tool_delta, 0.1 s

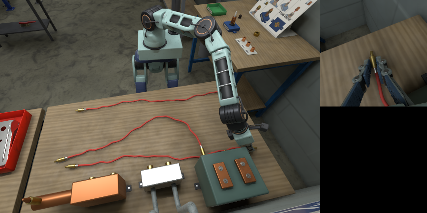R 395 705 267, 55 83 -10, 0 -12 -99, 16. Base. Camera 1592, -1 82 57, 100 2 0

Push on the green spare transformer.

R500500498500500500484
